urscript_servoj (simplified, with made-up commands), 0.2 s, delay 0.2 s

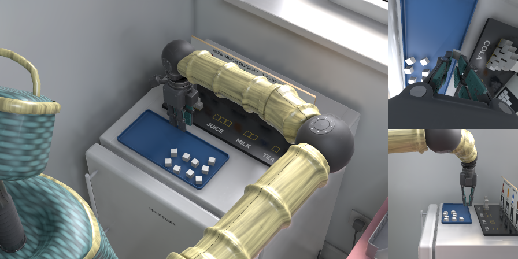R joints 96 12 75 92 96 77 -10, 707 159 910, -1 -1 -100, 100 -2 0, 16. Torso joints 653. Base. Camera -217 -559 2236, 53 38 -76, 59 -81 0
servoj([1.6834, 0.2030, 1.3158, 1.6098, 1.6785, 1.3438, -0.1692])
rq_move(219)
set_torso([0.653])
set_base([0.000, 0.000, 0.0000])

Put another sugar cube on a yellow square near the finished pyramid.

servoj([1.6717, 0.2587, 1.3052, 1.4718, 1.6902, 1.3481, -0.3729])
rq_move(224)
set_base([0.000, 0.000, -0.0001])
